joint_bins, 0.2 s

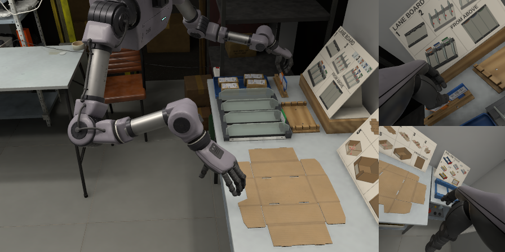R joints -2 40 120 31 -75 20, 468 -407 270, 0 0 -100, 100 0 0, 96, tips 15 -12 123, 26 105 124, 5 106 125, -16 106 122, -40 102 103. L joints 0 40 80 25 -44 24, 477 593 130, 6 2 -100, -92 -40 -6, 14, tips 15 -32 124, 22 -62 126, 5 -61 125, -12 -62 122, -31 -63 109. Torso joints 612. Base. Camera 685 -1134 1016, -32 74 -59, 93 38 -2

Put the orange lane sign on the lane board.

128 129 128 128 128 128 255 128 128 128 128 128 128 128 128 128 128 128 128 128 128 128 134 137 106 151 138 108 38 128 128 128 128 128 128 128 128 128 128 128 128 128 128 128 128 128 128 128
